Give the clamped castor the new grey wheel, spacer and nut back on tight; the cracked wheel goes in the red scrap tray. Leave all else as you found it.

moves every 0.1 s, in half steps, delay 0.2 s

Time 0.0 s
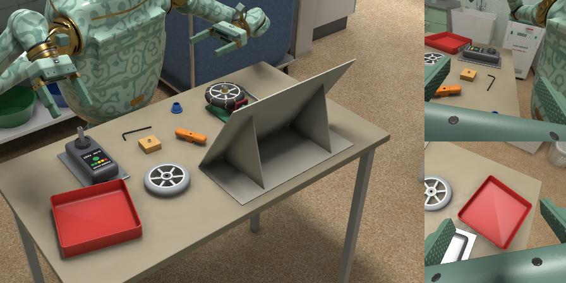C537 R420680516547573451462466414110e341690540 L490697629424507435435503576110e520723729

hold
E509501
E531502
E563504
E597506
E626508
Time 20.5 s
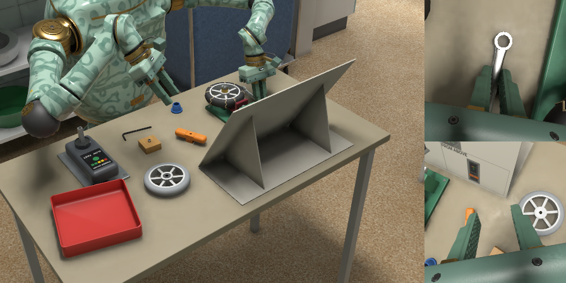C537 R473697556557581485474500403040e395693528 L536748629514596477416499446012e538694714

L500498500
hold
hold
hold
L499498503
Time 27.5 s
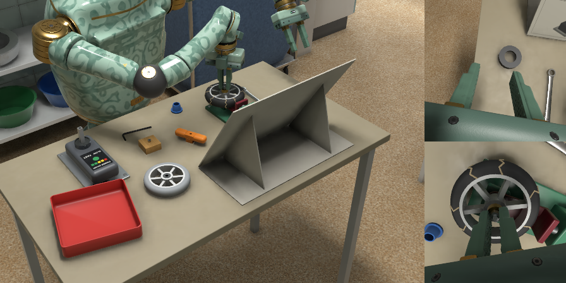C537 R508728622500600500596500472012e456695576 L568712654533579448415500447040e522680748

R497500503500598500500
R500498500500610500500
R499498498500616500500
R500498500500616500500e498464490
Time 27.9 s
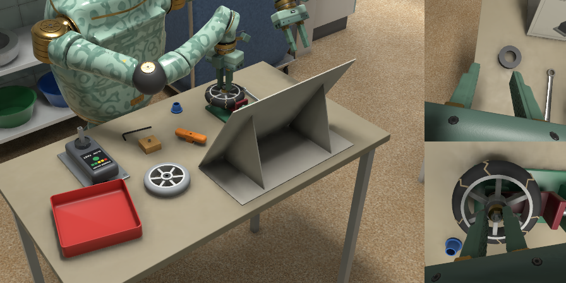C537 R507728622500600500568500427020e457688573 L568712654533579448415500447040e522680748

R498498501500616500500
R498498501500616500500
R498498501500616500500
R500498500500616500500
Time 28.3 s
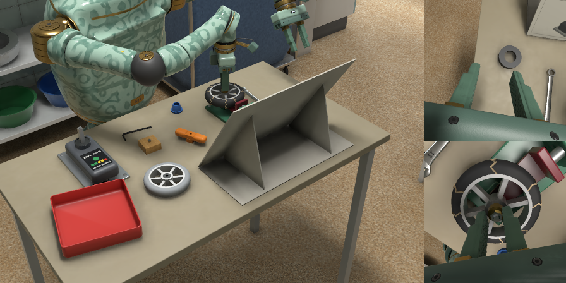C537 R507728622500600500491500400020e456680572 L568712654533579448415500447040e523680748

R499498498500616500500
R499498498500616500500
R498500501500614500500
R498500501500616500500
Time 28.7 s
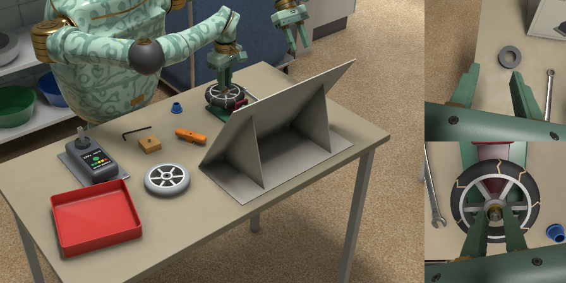C537 R507728622500600500420500440020e456671571 L568712654533579448415500447040e523680748

R498498501498616501500
R500498500498616501500
R498498501500616500500
R498498501500616500500
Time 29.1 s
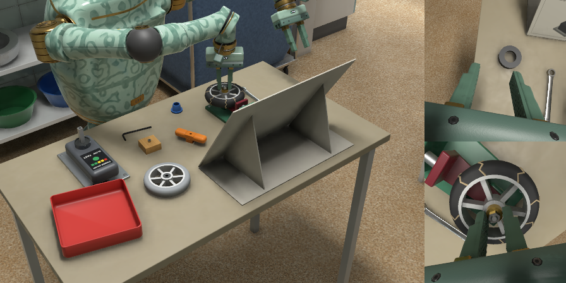C537 R507728622500600500400500509020e455664573 L568712654533579448415501447040e523680748

R498498501500616500500
R500498500500616500500e498470518
R500500500500616500500e498488507
R498500501500616500500e500500500
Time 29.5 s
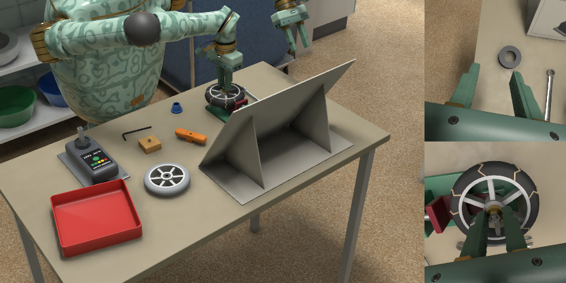C537 R507728622500600500449500586020e454654577 L568712654533579448415500447040e523680748

R498500501500614500500e500500500
R497498499500614500500e500498500
R498498501500606500500e501498502
R498498501500588500500e502504499
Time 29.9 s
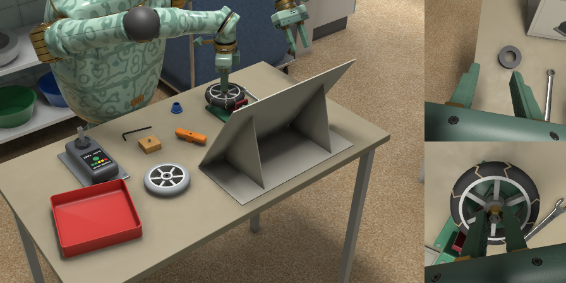C537 R508728622500600500529500596020e454654577 L568712653533579448415500447040e522680748

R500498500500552500500 L500498500
R500500500500514500480
R498500501500468500500
R498500501500432500500
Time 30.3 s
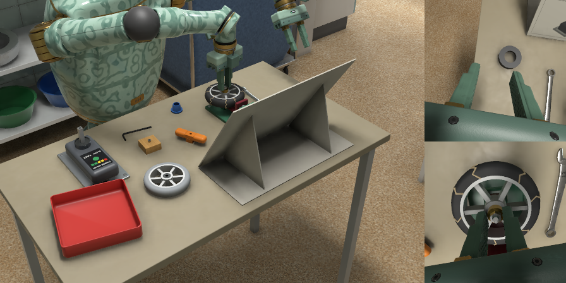C537 R507728622500600500573500569019e454654577 L568712654533579448415500447040e522679748

R498500501500404500500
R498500501500390500500
R498500501502384499500
R498500501502382499500
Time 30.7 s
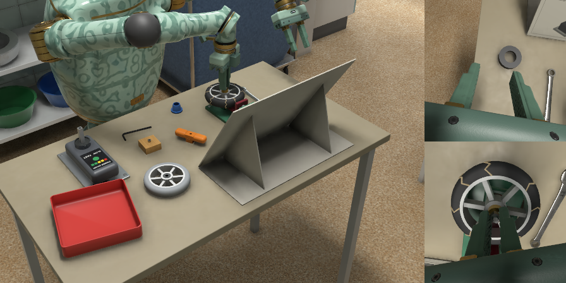C537 R507728622500600500539500592012e455658575 L568712653533579448415500447040e522679748

R499500503502384499500
R499500503500384500500
R499498503500384500500
R499498503501382502500
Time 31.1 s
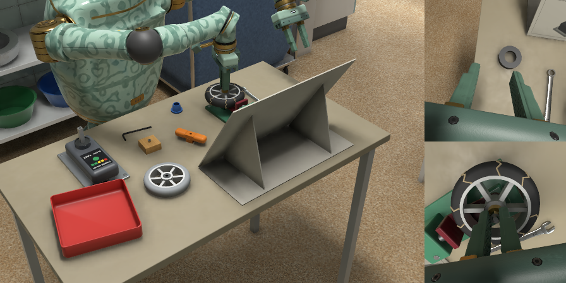C537 R507728622500600500449500586012e456670572 L568712653533579448415500447040e522679748

R499498503503382501500
R497498503502384499500
R497498503502384499500
R498498505502382499500
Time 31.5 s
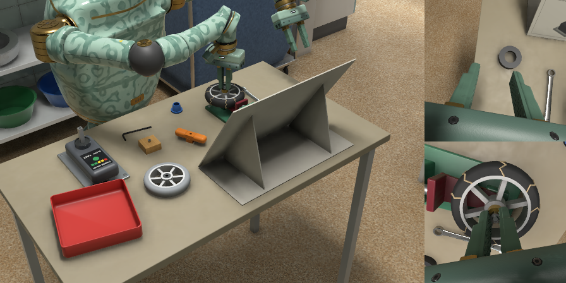C537 R508728622500600500404500529012e456676571 L568712653533579448415500447040e522679748

R498498505502382499500e503548509
R497498503503384501500
R497498503503384501500
R497498503502382499500
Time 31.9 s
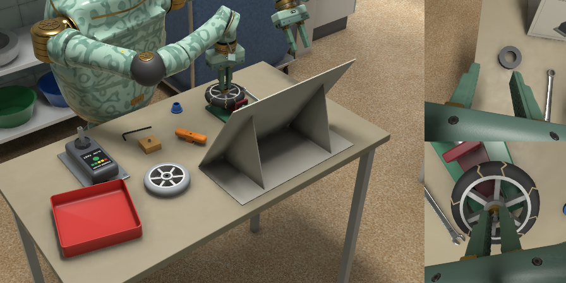C537 R508728622500600500420500440012e457687573 L568712653533579448415500447040e523680748

R495498504502382499500e500526511
R495498504502382499500e499512504
R495498504500384500500e501504502
R496498501500384500500e502500499
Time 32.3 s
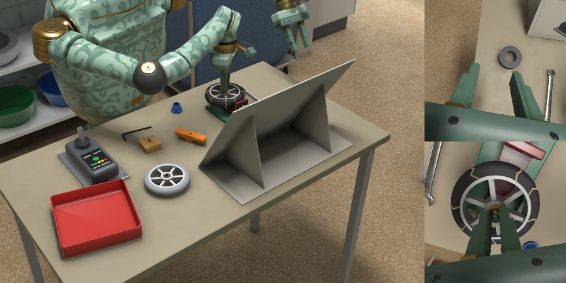C537 R508728622500600500492500400012e456692575 L568712654533579448415500447040e522679748

R496498501501382502500e500500500
R496498501501386502500e498502501
R496498501500396500500
R496498501500410500500
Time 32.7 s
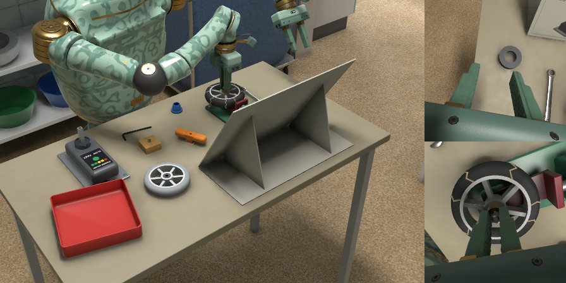C537 R508728622500600500568500427012e457693575 L568712654533579448415500447040e523680748

R496498501501446502500
R496498501501480502500
hold
R496498501500500500500
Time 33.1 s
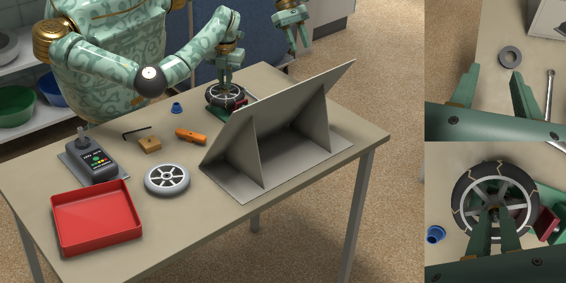C537 R508728622500600500595500470012e456696576 L568712654533579448415500447040e523680748

hold
hold
R498498501500500500500
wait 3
R498498501500536500510
R498498501500574500508
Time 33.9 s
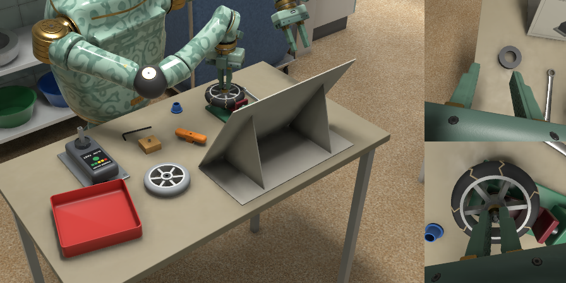C537 R508728622500600500596500472012e456696576 L568712653533579448415500447040e523680748

R499498498500600500500
R499500498500610500500
R500500500500614500500
R498498501500614500500e502464493
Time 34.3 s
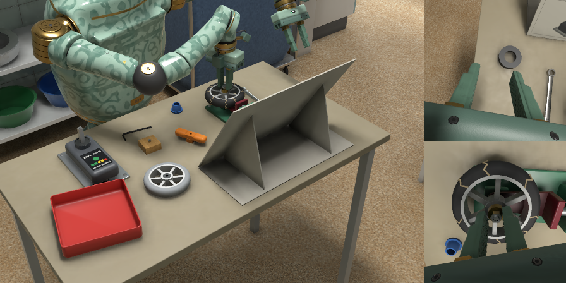C537 R508728622500600500568500426020e457689573 L568712654533579448415500447040e523680748

R498498501500616500500
R498498501500616500500
R498498501500616500500
R497498499500616500500
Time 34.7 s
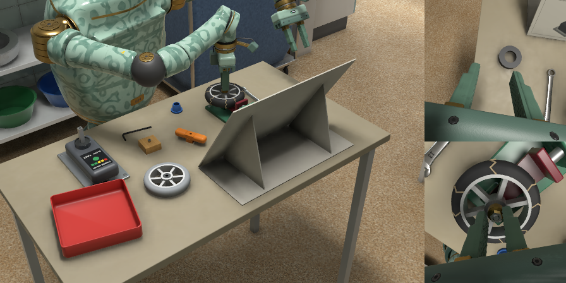C537 R508728622500600500491500400020e456681572 L568712654533579448415500447040e523680748

R499500498500616500500
R500500500500616500500
R498498501500616500500
R498498501500616500500
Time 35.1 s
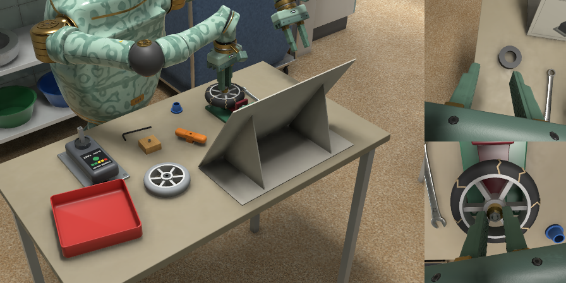C537 R508728622500600500427500432020e456674571 L568712654533579448415500447040e523680748

R498498501500616500500
R500498500500616500500
R500498500501616502500
R500498500501616502500
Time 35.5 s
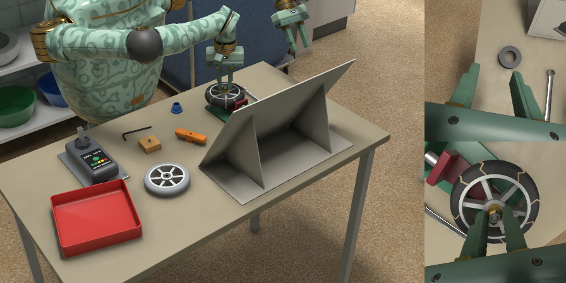C537 R508728622500600500402500519020e455663573 L568712654533579448415501447040e523680748

R498498501500616500500
R498498501498616501500
R497498499498616501500e498480511
R500500500500616500500e499494503
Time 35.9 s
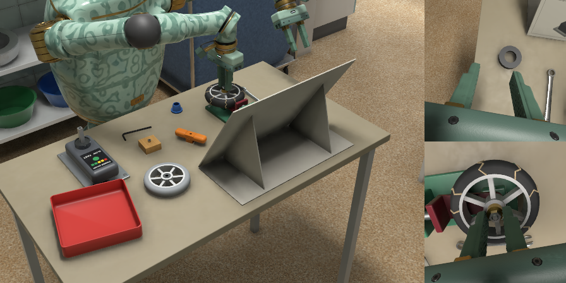C537 R508728622500600500449500586020e454655577 L568712654533579448415500447040e523680748

R500500500500616500500e500500500
R498498501500614500500e501498502
R498498501500604500500e499500498
R498498501500588500500e501498502
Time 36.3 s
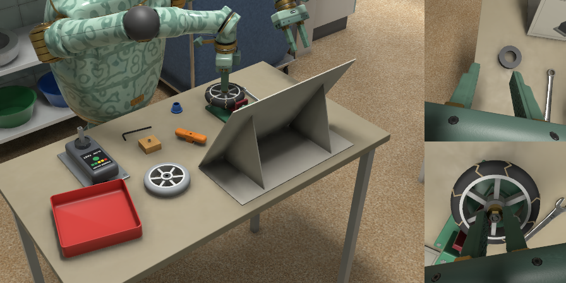C537 R508728622500600500530500595020e454654577 L568712653533579448415500447040e523680748

R500500500500554500500
R500498500500514500480
R498500501500468500500
R498498501500430500500
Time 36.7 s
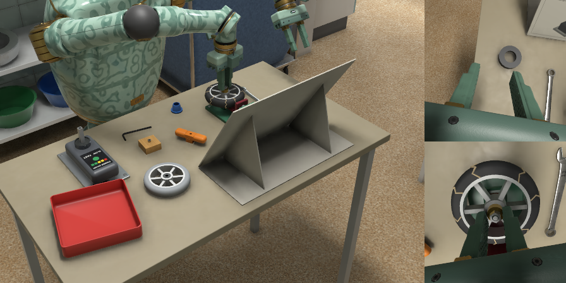C537 R508728622500600500573500568019e454653578 L568712654533579448415500447040e523680748

R498498501500404500500
R498498501500390500500
R498498501502384499500
R498498501502384499500
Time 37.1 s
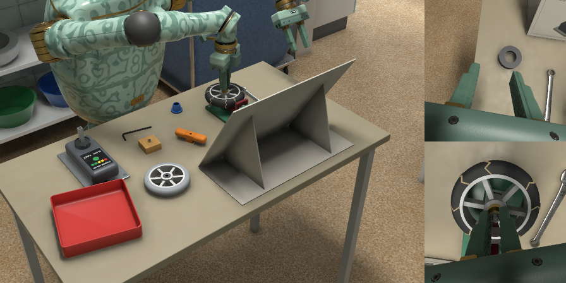C537 R508728622500600500538500592012e455658575 L568712653533579448415500447040e523680748

R498498501502384499500
R498498501502384499500
R498498501500384500500
R498498501500384500500
